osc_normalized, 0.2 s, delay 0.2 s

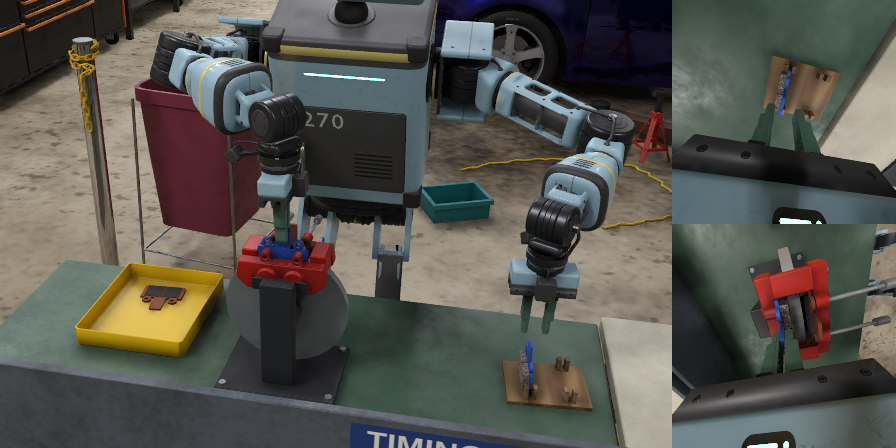R 566 -28 294, -1 3 -100, -100 0 1, 5. L 511 420 134, 0 0 -100, -9 100 0, 26. Base. Camera 1724 270 932, -87 -15 -46, -19 98 2

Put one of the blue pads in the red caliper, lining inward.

[-0.002, 0.001, -0.045, 0.000, 0.000, 0.000, 1.00, 0.000, 0.000, 0.000, 0.000, 0.000, 0.000, 0.53, 0.000, 0.000, 0.000]
